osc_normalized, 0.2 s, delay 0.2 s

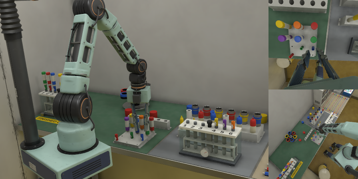R 414 85 948, -1 0 -100, 56 -83 0, 30. Base. Camera -589 -1055 1640, 62 72 -32, 74 -67 -7

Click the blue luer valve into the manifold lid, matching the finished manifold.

[0.000, 0.000, -0.010, 0.000, 0.000, 0.000, 0.57, 0.000, 0.000, 0.000]
